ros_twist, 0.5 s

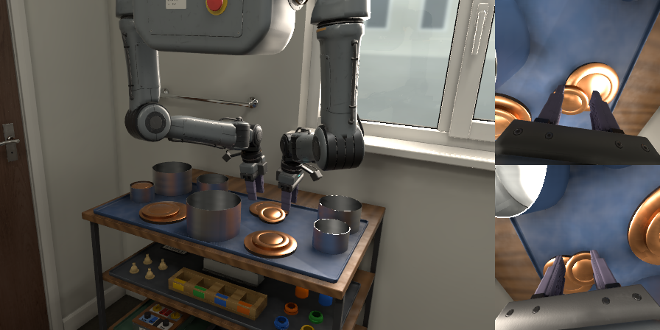R 369 -51 76, 16 7 -98, -99 -1 -17, 44. L 368 70 86, 17 -7 -98, 98 1 17, 44. Base. Camera -781 -494 576, 85 44 -29, 47 -88 3

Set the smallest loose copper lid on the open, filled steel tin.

right_twist: {linear: {x: -0.001, y: 0.000, z: -0.089}, angular: {x: 0.00, y: 0.02, z: 0.00}}
right_gripper: {position: 0.044}
left_twist: {linear: {x: 0.000, y: 0.001, z: -0.089}, angular: {x: 0.00, y: 0.02, z: 0.00}}
left_gripper: {position: 0.044}
cmd_vel: {linear: {x: 0.000, y: 0.000}, angular: {z: 0.000}}
